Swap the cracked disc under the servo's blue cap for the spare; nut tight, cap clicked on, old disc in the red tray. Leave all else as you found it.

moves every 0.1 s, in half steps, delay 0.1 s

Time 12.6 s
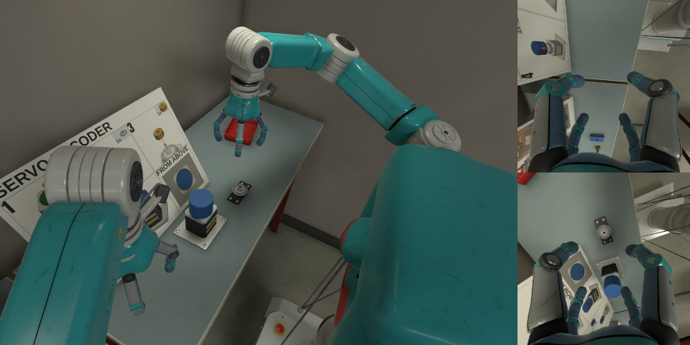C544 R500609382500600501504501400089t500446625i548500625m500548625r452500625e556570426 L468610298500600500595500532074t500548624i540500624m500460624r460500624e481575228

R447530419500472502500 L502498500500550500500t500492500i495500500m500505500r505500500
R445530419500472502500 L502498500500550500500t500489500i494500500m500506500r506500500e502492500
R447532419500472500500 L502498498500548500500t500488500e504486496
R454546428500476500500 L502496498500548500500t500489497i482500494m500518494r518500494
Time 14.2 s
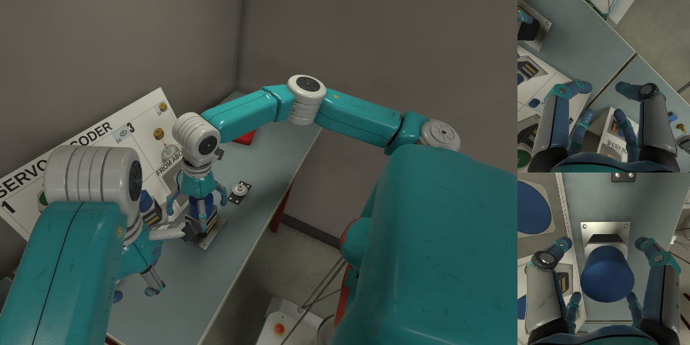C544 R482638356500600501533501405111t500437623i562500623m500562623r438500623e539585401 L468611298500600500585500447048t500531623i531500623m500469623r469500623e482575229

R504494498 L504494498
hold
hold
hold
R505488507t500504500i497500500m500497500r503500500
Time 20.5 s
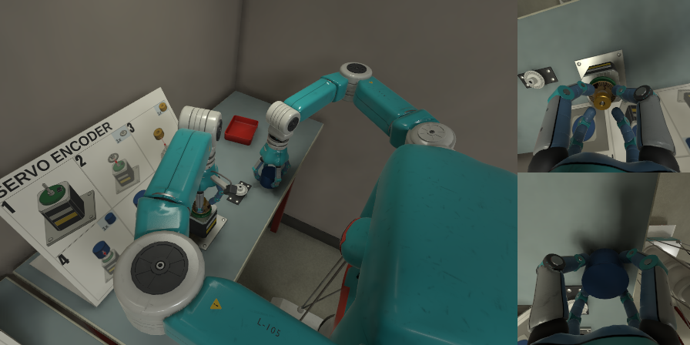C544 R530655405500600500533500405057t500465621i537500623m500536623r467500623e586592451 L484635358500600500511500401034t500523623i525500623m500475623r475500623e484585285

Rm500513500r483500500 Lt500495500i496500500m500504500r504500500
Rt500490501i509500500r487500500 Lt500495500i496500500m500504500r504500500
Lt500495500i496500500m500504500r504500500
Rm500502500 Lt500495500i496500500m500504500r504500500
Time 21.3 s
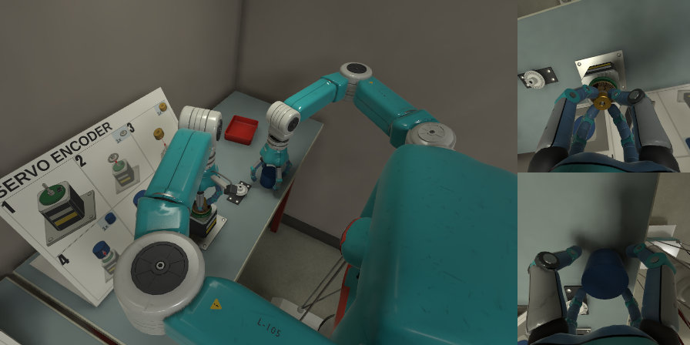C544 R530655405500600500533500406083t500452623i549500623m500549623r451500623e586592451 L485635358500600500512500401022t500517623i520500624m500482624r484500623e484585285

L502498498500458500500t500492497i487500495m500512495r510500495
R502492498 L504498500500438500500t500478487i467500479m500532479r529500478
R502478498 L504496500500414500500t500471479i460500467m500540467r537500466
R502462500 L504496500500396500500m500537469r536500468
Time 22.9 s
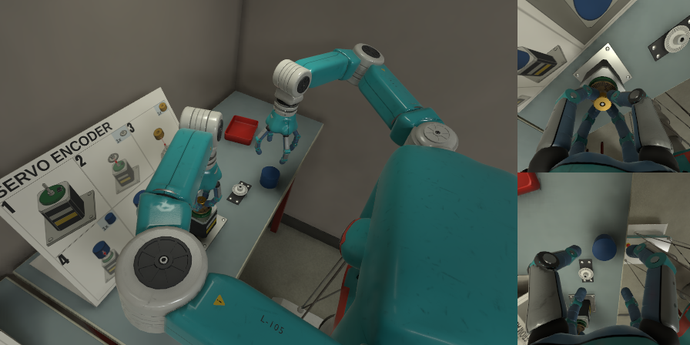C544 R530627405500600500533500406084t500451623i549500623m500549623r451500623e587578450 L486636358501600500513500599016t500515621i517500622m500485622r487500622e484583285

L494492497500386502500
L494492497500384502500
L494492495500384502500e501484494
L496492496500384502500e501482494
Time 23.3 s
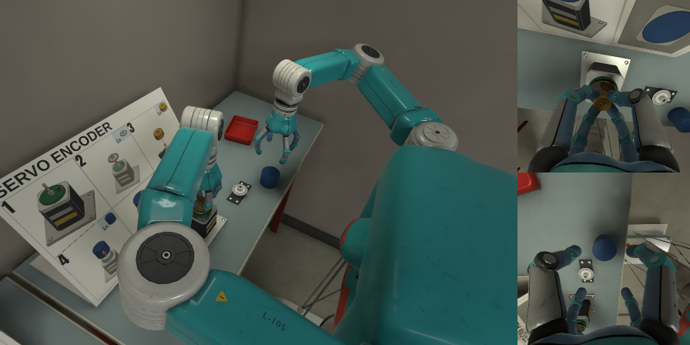C544 R530627405500600500533500406084t500451623i549500623m500549623r451500623e587578450 L485635358500600500443501582016t500515621i517500622m500485622r487500622e484582286

L496492496500384502500
L497492494500384500500
L499492494500384500500
L499492494500384502500
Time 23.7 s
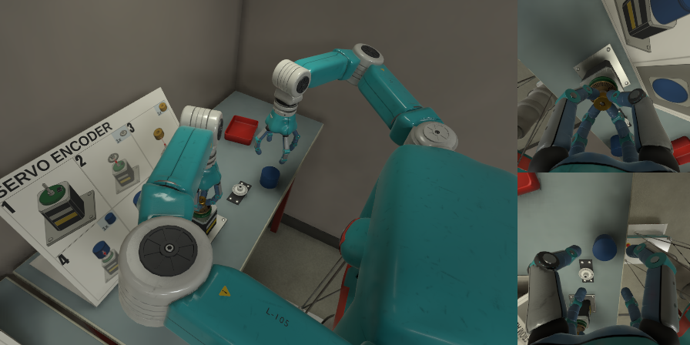C544 R530627405500600500533500406084t500451623i549500623m500549623r451500623e587578450 L485635359501600500401501511016t500515621i517500622m500485622r487500622e484579286

L501492494500384502500
L501492494500384500500
L501492494500386500500t500466470i455501451m500544450r542501452
L502492496500392500500
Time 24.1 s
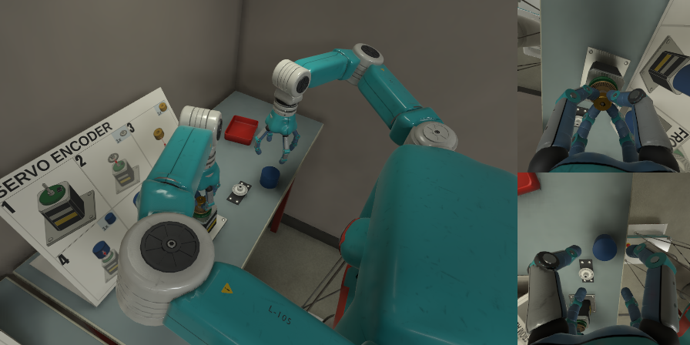C544 R530627405500600500533500406084t500451623i549500623m500549623r451500623e587578450 L485635358500600500433500425016t500515621i517500622m500485622r487500622e485576285

L502492496500432500500
L504492496500474500500
hold
hold
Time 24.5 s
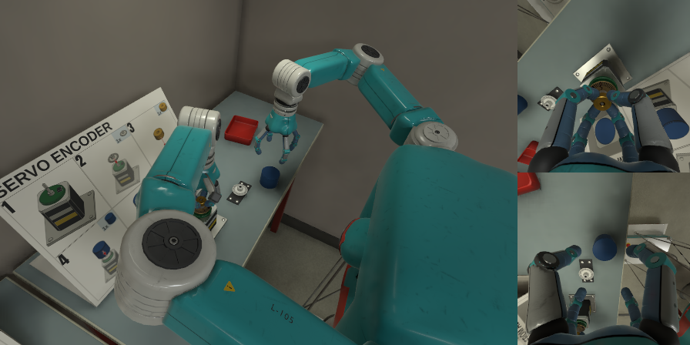C544 R530627405500600500533500406084t500451623i549500623m500549623r451500623e587578450 L484635358500600500470500405016t500515621i517500622m500485622r487500622e485576285

L504492498500504500500t500473480i460501466m500539465r536501467
L504492498500506500500t500490495i483500492m500517492r515500492
L504492498500510500500t500501500i501500500m500500501r499500500
L504494496500516502500t500502500i502500500m500498500r498500500
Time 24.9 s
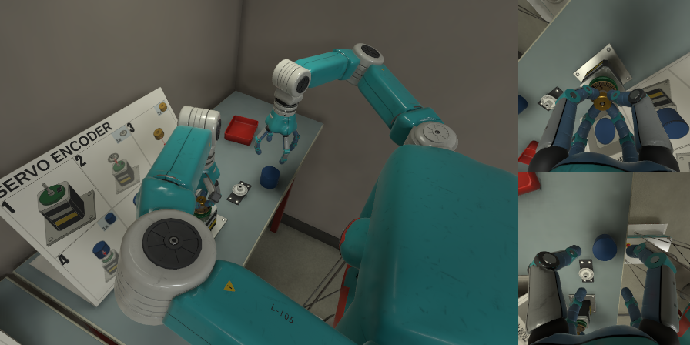C544 R530627405500600500533500406084t500451623i549500623m500549623r451500623e587578450 L484635358501600500467500405018t500516622i518500623m500485623r486500622e485576285

L504496496500534502500t500502499i503500499m500497499r498500499
L504496498500554500500t500503499i503500499m500497499r498500499
L502496498500582500500t500506500i504500500m500494499r493500499
L502496498500608500500t500505501m500494500r492500500
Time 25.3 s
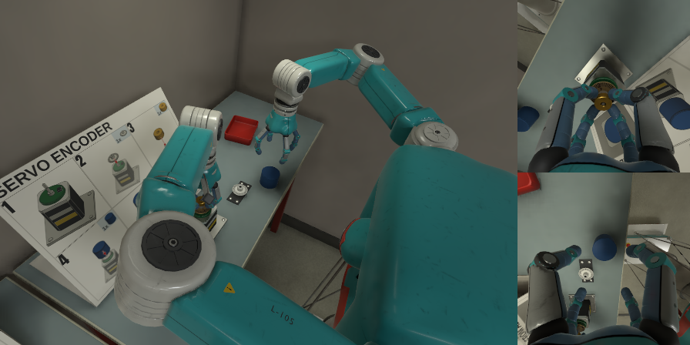C544 R530627405500600500533500406084t500451623i549500623m500549623r451500623e587578450 L485635358500600500441500420025t500519621i521500622m500481622r482500622e485576285

L502496500500618500500m500496501r493500501
L500498500500620500500t500502501r497500501
L500498498500622500500i501500501
L502496498500620500500
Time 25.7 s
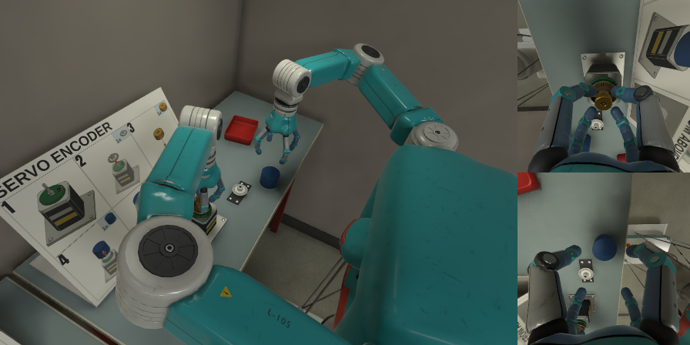C544 R530627405500600500533500406084t500451623i549500623m500549623r451500623e587578450 L485635358501600500400501494034t500524623i523500623m500476623r476500623e484579285

L502496500500620502500
L502498500500622502500
L502498498500622500500
L500498498500620500500
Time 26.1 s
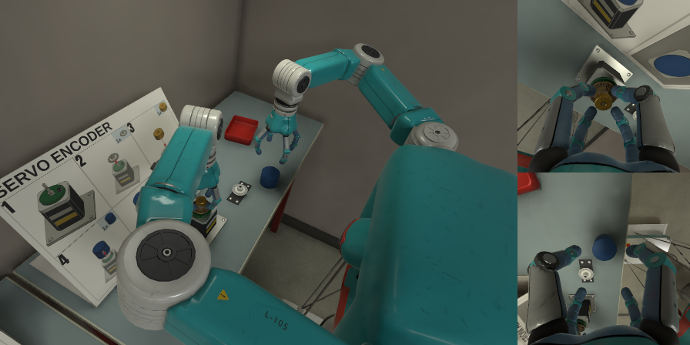C544 R530627405500600500533500406084t500451623i549500623m500549623r451500623e587578450 L485635358500600500425500566035t500524623i524500623m500476623r476500623e484580285

L500496500500620500500
L502496500500620500500
L502498498500622500500
L502498498500622500500
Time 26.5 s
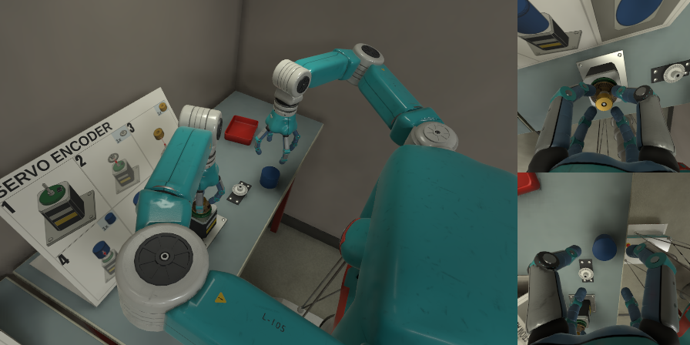C544 R530627405500600500533500406084t500451623i549500623m500549623r451500623e587578450 L485635358500600500515500599035t500524623i524500623m500476623r476500623e484582285

L502496500500620500500
L502496500500622500500
L502498498500620500500
L502498498500620500500
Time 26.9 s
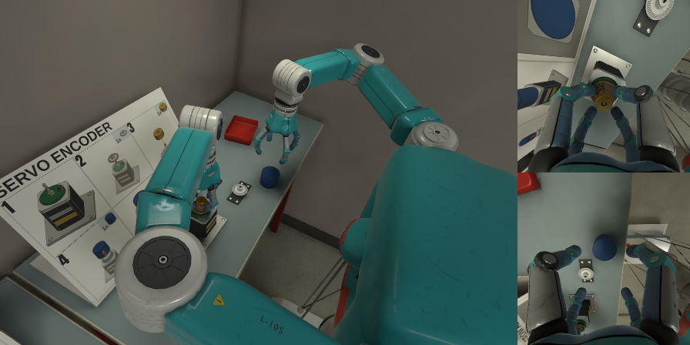C544 R530627405500600500533500406084t500451623i549500623m500549623r451500623e587578450 L485635358500600500586500551035t500524623i524500623m500476623r476500623e484583285

L502496500500622500500
L502496500500622500500
L500498498500620500500
L500498498500622500500
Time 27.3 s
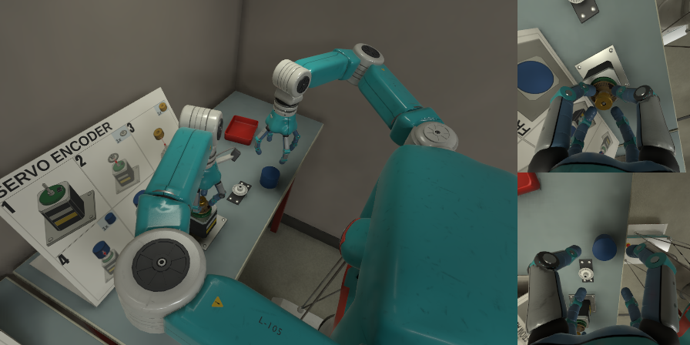C544 R530627405500600500533500406084t500451623i549500623m500549623r451500623e587578450 L485635358500600500593500464035t500524623i524500623m500476623r476500623e484584285

L502498500500620500500
L502498500500612500500
L502496500500572500500
hold
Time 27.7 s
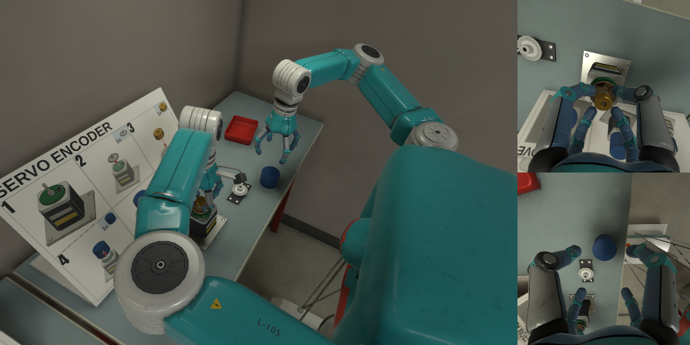C544 R530627405500600500533500406084t500451623i549500623m500549623r451500623e587578450 L485635358500600500537500407035t500524623i524500623m500476623r476500623e483585285

hold
hold
L502498498t500496500i494500500m500505500r504500500
L502498498500498500500
L500498498500496500500t500496501i494500500m500505500r504500501
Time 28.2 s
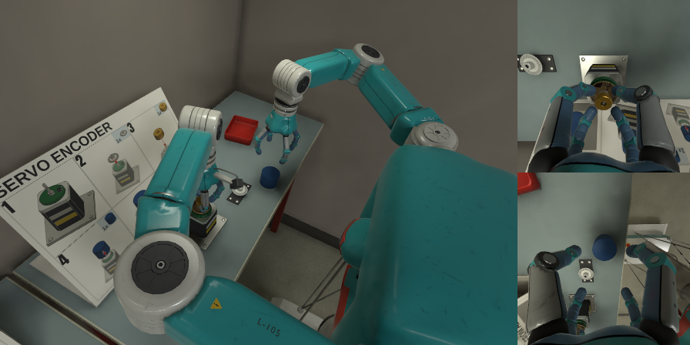C544 R530627405500600500533500406084t500451623i549500623m500549623r451500623e587578450 L485635358500600500532500405033t500523623i523500624m500477623r476500623e483585285

L500498500500494500500t500496500i494500499m500505499r504500500
L502498500500490502500t500495500i494500500m500505500r505500500
L502496498500484502500t500495500i499500500m500505500r506500500
L500496498500466500500t500497500m500499500r505500500
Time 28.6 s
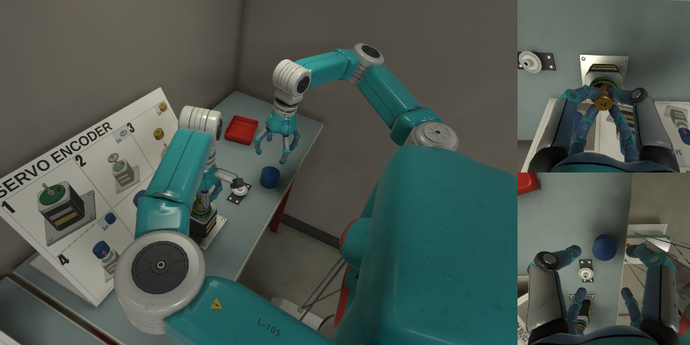C544 R530627405500600500533500406084t500451623i549500623m500549623r451500623e587578450 L485635358500600500538500408022t500518623i517500624m500482623r482500623e484585285

L500498498500442500500t500493497i487500494m500511495r510500496
L502498500500414500500t500478486i466500476m500532478r529500479
L502496500500394500500t500471478i457500463m500540466r537500467
L502496500500382500500r536500468
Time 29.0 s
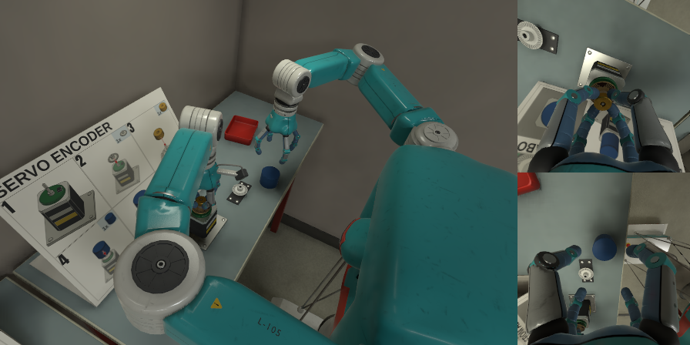C544 R530627405500600500533500406084t500451623i549500623m500549623r451500623e587578450 L485635358500600500578500437018t500515623i517500623m500484623r485500622e484585285

L500494500502378502500t500470476i456500458m500541461r538500464
L500494500502378502500t500468472i454500451m500543454r540500458
L498494500500380500500t500466469i453500445m500545448r542500452
L498494500500380500500
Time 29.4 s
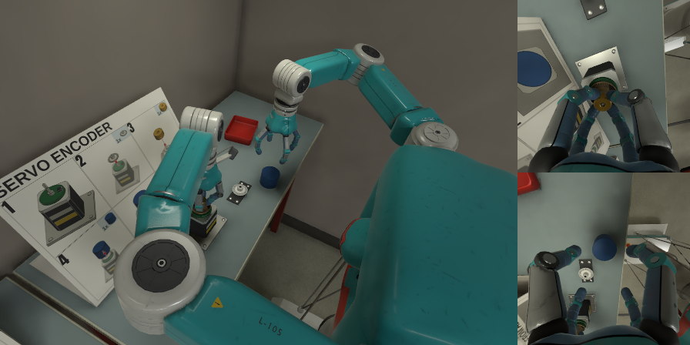C544 R530627405500600500533500406084t500451623i549500623m500549623r451500623e587578450 L485635358500600500598500520016t500514622i516500623m500484622r486500622e484584285

L498494500500380502500
L498494500500380502500r542500453
L496494498500380500500
L496494498500378500500
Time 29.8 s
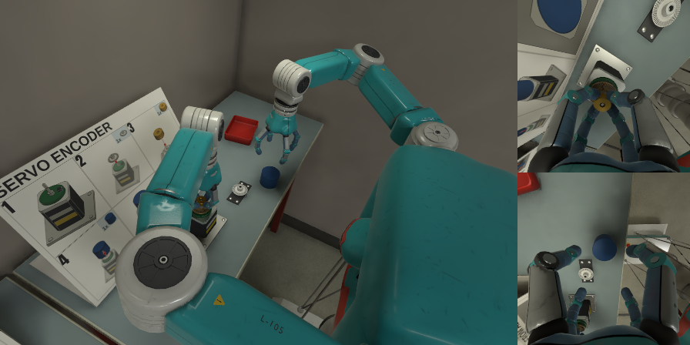C544 R530627405500600500533500406084t500451623i549500623m500549623r451500623e587578450 L485635358500600500547500588016t500514622i516500623m500484622r486500621e484583285

L496494498500378500500
L498494496500378502500
L498494496500380502500
L498494496500380500500
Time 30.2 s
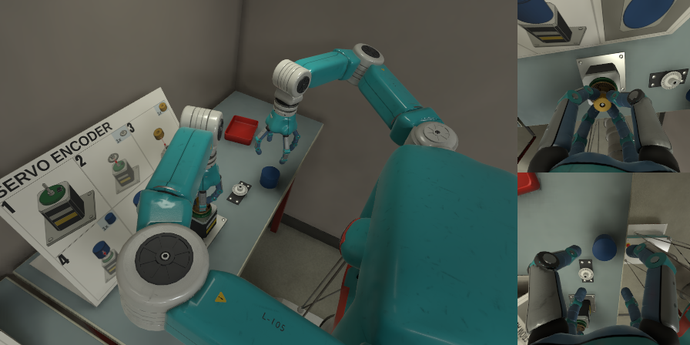C544 R530627405500600500533500406084t500451623i549500623m500549623r451500623e587578450 L485635358500600500461500592016t500514622i516500623m500484622r486500622e484581285

L498492496500378500500
L500492496500380500500
L501494494500380500500
L501492494502380500500
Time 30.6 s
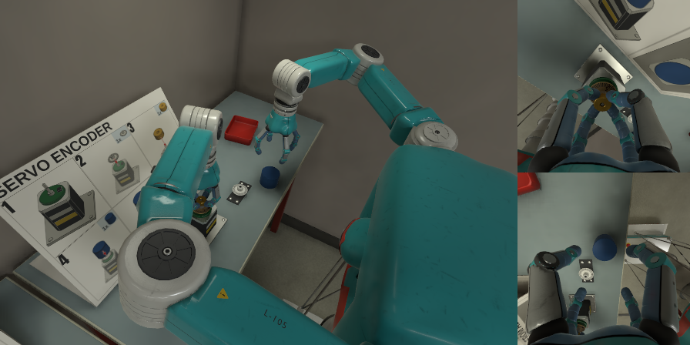C544 R530627405500600500533500406084t500451623i549500623m500549623r451500623e587578450 L485635358500600500404500528016t500514622i516500623m500484622r486500622e484580285

L502492496500380502500t501467470m501545448
L502492496500380502500t501467470m501545448
L502492496500380500500t501467470m501545448r542499454
L502492496502380500500t501467470m501545448r542499454
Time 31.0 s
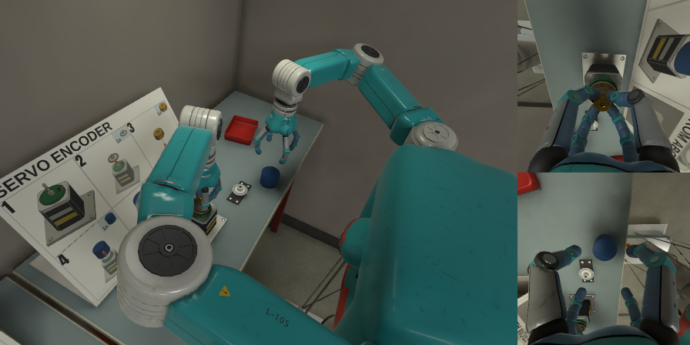C544 R530627405500600500533500406084t500451623i549500623m500549623r451500623e587578450 L485635358500600500418500443016t500514622i516500623m500484622r486500622e485578285

L504492498500388500500t501467470i453499444m501545448r542499454
L504492498500430500500t501467470i453499444m502545447r542499454
L504492500500472502500t501467470i453499444m502545447r542499454
Lt501467470i453499444m502545447r542499454
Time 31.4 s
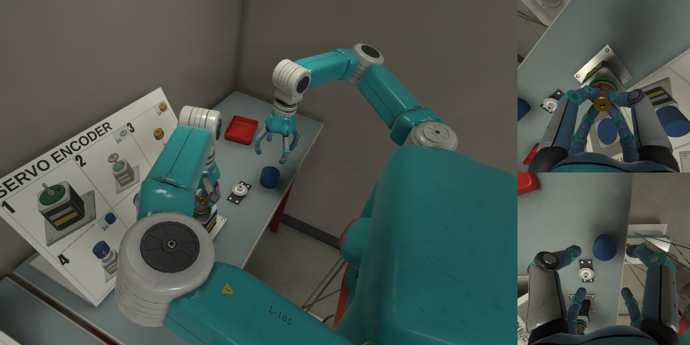C544 R530627405500600500533500406084t500451623i549500623m500549623r451500623e587578450 L485635358501600500468500405016t500514622i516500623m500484622r486500622e485577285

Lt501467470i453499443m502545447r542499454
Lt501473479i458499460m501540463r536499468
L504492500500504500500t500490495i482499491m501517491r515499492
L504492500500506500500t500501500i501500500m500499500r499500500
L504494500500510500500t500502500i502500500m500498500r498500500
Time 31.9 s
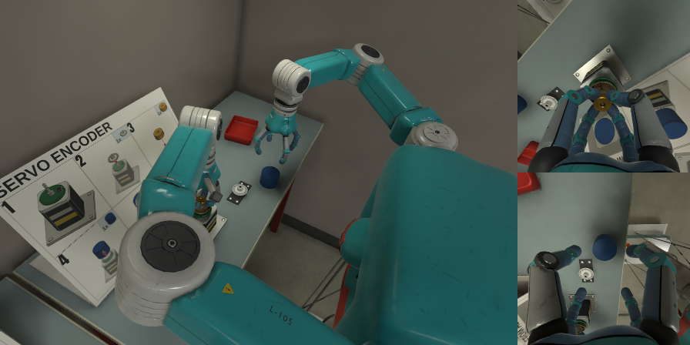C544 R530627405500600500533500406084t500451623i549500623m500549623r451500623e587578450 L485635358500600500468500405018t500515622i517500624m500484623r485500622e485576285

L502494498500516500500t500502500i503500500m500497500r498500500
L502496498500532500500t500503499i503500499m500497499r498500499
L502498498500550500500t500506500i506500500m500494500r494500500
L502498498500578500500t500506500m500495500r493500500
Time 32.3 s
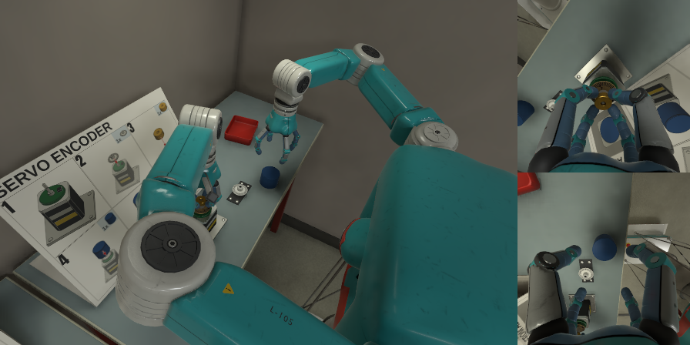C544 R530627405500600500533500406084t500451623i549500623m500549623r451500623e587578450 L485634358500600500456500410024t500518622i520500624m500481623r482500623e485577285

L500498498500600500500t500504501i503500500
L500498500500610500500r497500501
L502498500500614500500
L502498500500614500500
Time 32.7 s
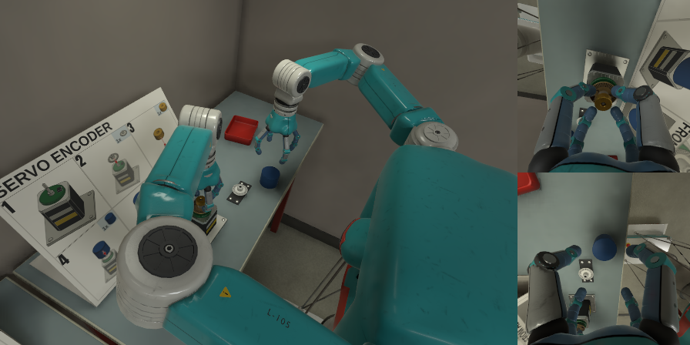C544 R530627405500600500533500406084t500451623i549500623m500549623r451500623e587578450 L485635358501600500406500467034t500524623i524500623m500476623r476500623e484579285

L502498498500616500500
L500498498500614500500
L502498498500614500500
L502496500500612500500t500501500
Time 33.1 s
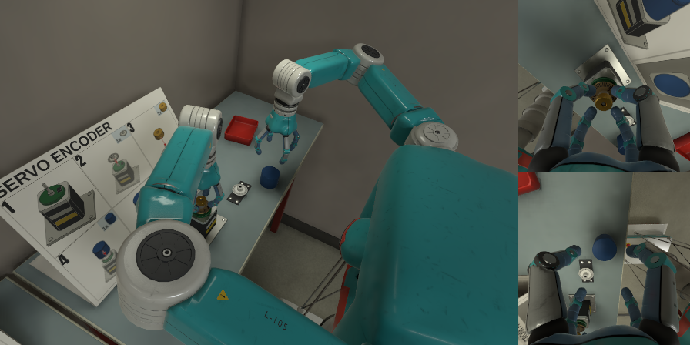C544 R530627405500600500533500406084t500451623i549500623m500549623r451500623e587578450 L485635358500600500413501549034t500524623i524500623m500476623r476500623e484581285

L502496500500614500500
L500496498500614500500
L502498498500614500500
L502498498500614500500
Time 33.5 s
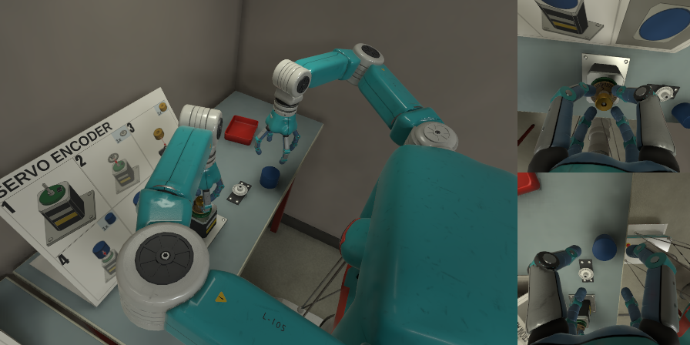C544 R530627405500600500533500406084t500451623i549500623m500549623r451500623e587578450 L485635358500600500479500598035t500525623i524500623m500476623r476500623e484582285

L502498500500614500500
L502496500500614500500
L502496500500614500500
L502496498500614500500
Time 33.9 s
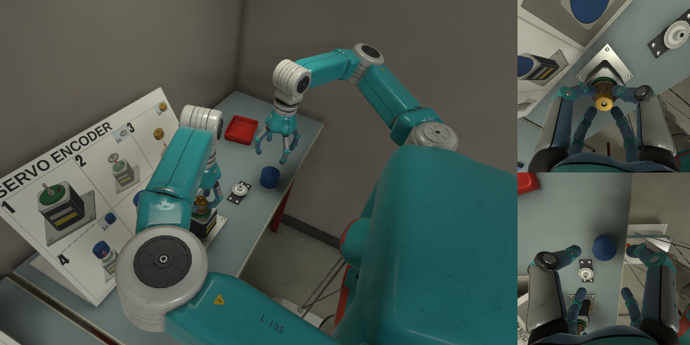C544 R530627405500600500533500406084t500451623i549500623m500549623r451500623e587578450 L485635358500600500550500587035t500525623i524500623m500476623r476500623e484583285

L502498498500614500500
L500498500500614500500
L500498500500614500500
L502496498498614500500
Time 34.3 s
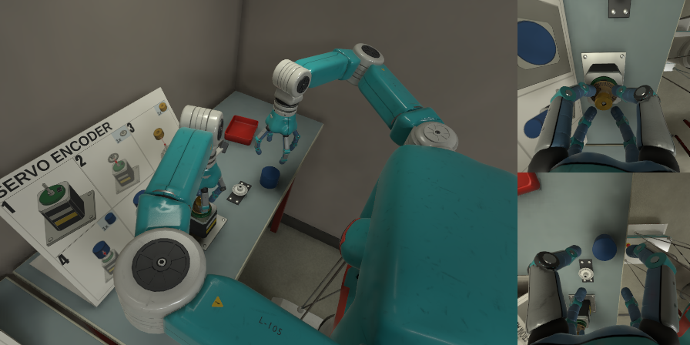C544 R530627405500600500533500406084t500451623i549500623m500549623r451500623e587578450 L485635358500600500598500520035t500525623i524500623m500476623r476500623e484584285

L502496498498614500500
L502498500500614498500
L502498500500606498500
L502496500500568500500
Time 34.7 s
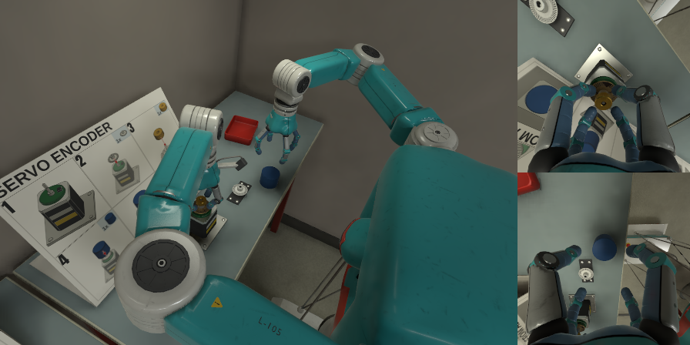C544 R530627405500600500533500406084t500451623i549500623m500549623r451500623e587578450 L485635358500600500574500433035t500525623i524500623m500476623r476500623e484585285

L502496500
hold
L500498498500500500500
hold
hold
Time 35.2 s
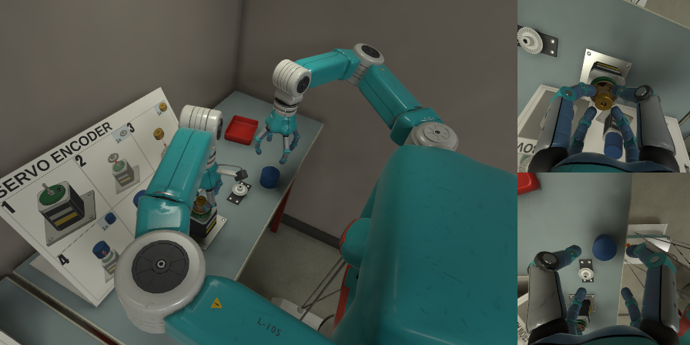C544 R530627405500600500533500406084t500451623i549500623m500549623r451500623e587578450 L485635358500600500559500419035t500525623i524500623m500476623r476500623e484585285

L502496498500498500500t500496500i496500500m500503500r505500500
Lt500495500i495500500m500504500
L502496500500496500500i495500500m500504500r506500500
L502496500500494500500t500495500i495500500m500504500r506500500
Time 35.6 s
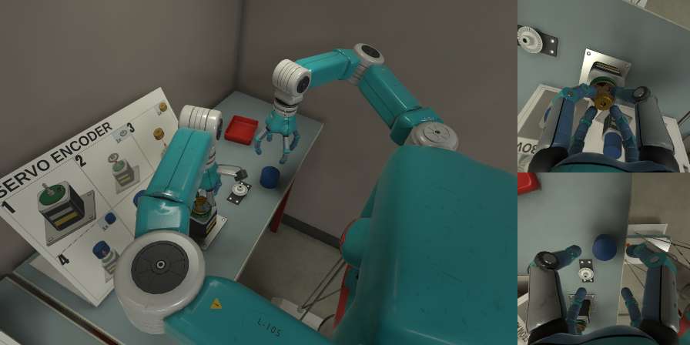C544 R530627405500600500533500406084t500451623i549500623m500549623r451500623e587578450 L485635358500600500561500420028t500520623i520500623m500479623r480500623e484585285

L502496500500492502500t500495500i495500500m500504500r506500500
L502498498500484502500t500495500i494500500m500504500r506500500
L502498498500464500500t500501500i499500499m500504500r501500499
L500498500500442500500t500501500m500502500r501500499
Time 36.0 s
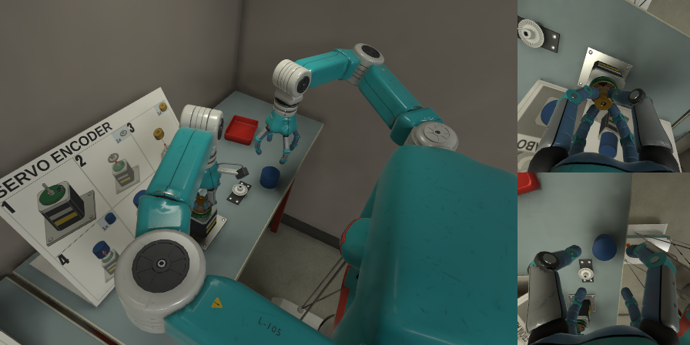C544 R530627405500600500533500406084t500451623i549500623m500549623r451500623e587578450 L485635358500600500572500430022t500517624i518500624m500482623r483500624e484585285

L500498500500418500500t500484491i475500485m500522487r525500485
L502496498502398500500t500469478i459500465m500538468r541500465
L502496498502390500500t500462466i453500447m500544451r547500446
L502494500500388500500m500543452
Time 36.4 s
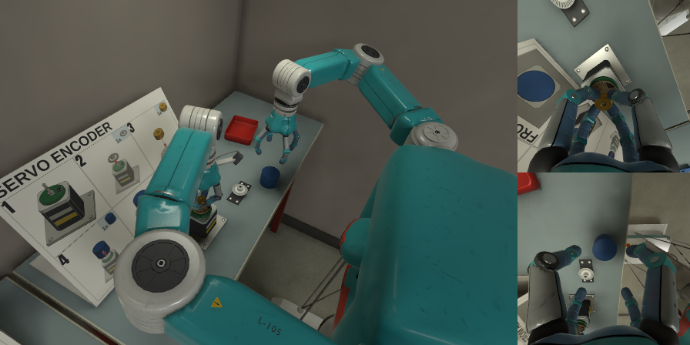C544 R530627405500600500533500406084t500451623i549500623m500549623r451500623e587578450 L485635358500600500598500482017t500515622i516500623m500485622r485500623e484584285

L500494500500386502500i454500448r545500447
L500494500500386502500t500464468
L500494500502388502500i455500449
L500494500502386500500
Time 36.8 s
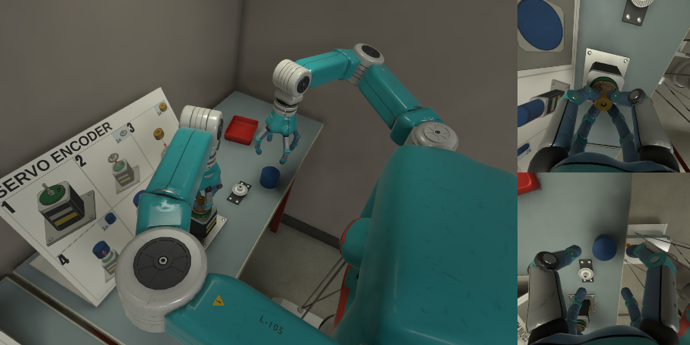C544 R530627405500600500533500406084t500451623i549500623m500549623r451500623e587578450 L485635358500600500573500569016t500515622i515500622m500485622r486500623e484583285

L500494500500386500500
L500494500500386502500
L500494498500386502500
L500494498502388502500
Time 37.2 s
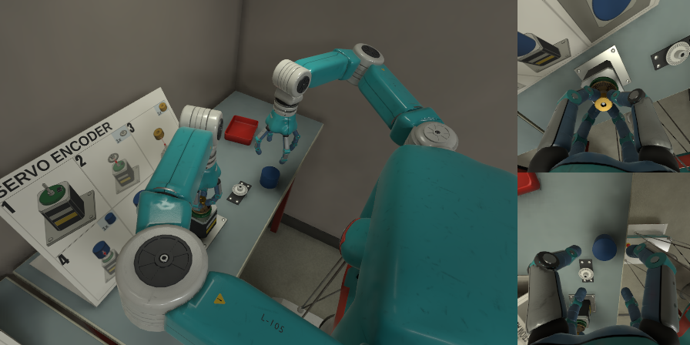C544 R530627405500600500533500406084t500451623i549500623m500549623r451500623e587578450 L485635358500600500497500600016t500515622i515500622m500485622r486500623e484582285

L500494498500388500500
L500494498500386500500
L500494498500386502500
L500494498500386502500
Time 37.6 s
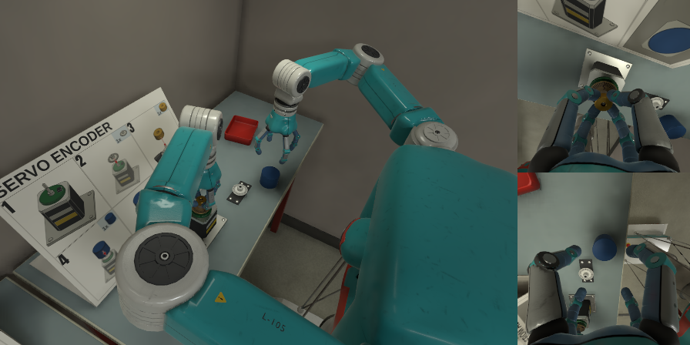C544 R530627405500600500533500406084t500451623i549500623m500549623r451500623e587578450 L485635358500600500424500565016t500515622i515500622m500485622r486500623e484581285

L500494498500386500500
L500494498500388500500
L500494498500388500500e504486500
L500494498500388500500
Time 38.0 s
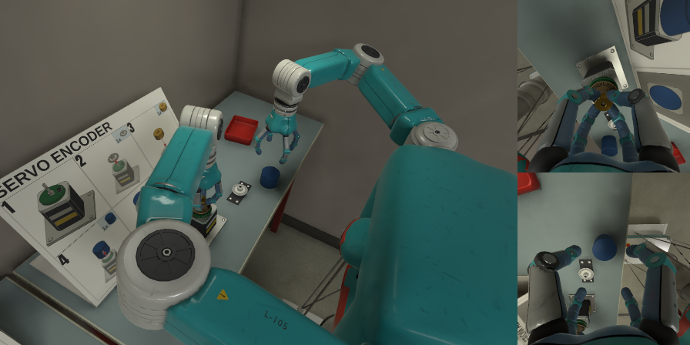C544 R530627405500600500533500406084t500451623i549500623m500549623r451500623e587578450 L485635358500600500401500488016t500515622i515500622m500485622r486500623e484579285

L500492498500386500500
L500492498500386500500
L500492498500386500500
L500492498500394502500
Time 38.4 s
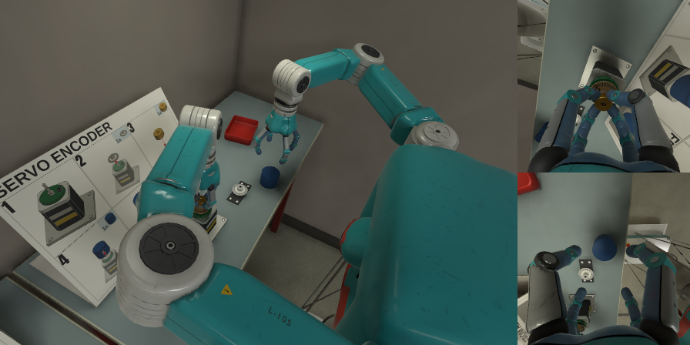C544 R530627405500600500533500406084t500451623i549500623m500549623r451500623e587578450 L485635358500600500443500418016t500515622i516500622m500485622r486500623e485577285

L502494498500434502500
L502494498500476500500
hold
L502492498500500500500
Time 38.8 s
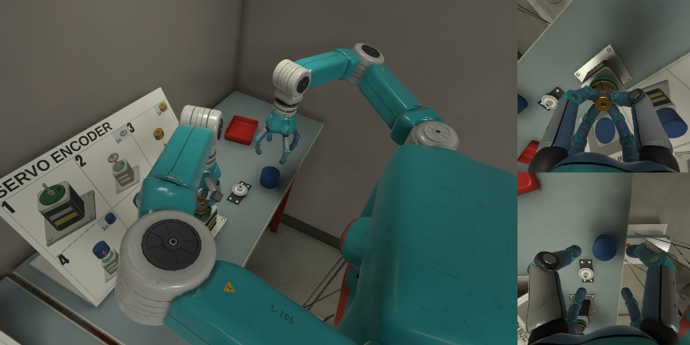C544 R530627405500600500533500406084t500451623i549500623m500549623r451500623e587578450 L485635358500600500469500405016t500515622i516500622m500485622r486500623e485576285

hold
Lt500471478i460501465m500537467r540501464
R502496498 L502494498500502500500t500489494i483501492m500516492r517501491
L502494498500504500500t500501500i501500500m500499500r499500500
L502494498500508500500t500502500i502500500m500498500r498500500
L502496498500516500500t500503499i502500499m500498499r498500499
